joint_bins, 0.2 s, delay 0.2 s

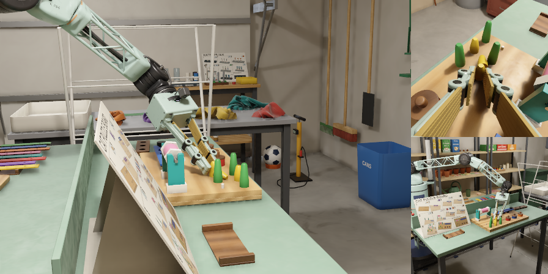R joints -34 76 51 -54 70 -59, 1028 358 57, 39 -66 -65, -86 -50 0, 19. Torso joints 229. Base. Camera 793 -897 396, 18 96 -20, 98 -18 -2

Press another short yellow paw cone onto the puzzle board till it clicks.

128 127 129 128 128 128 0 128 128 128 128
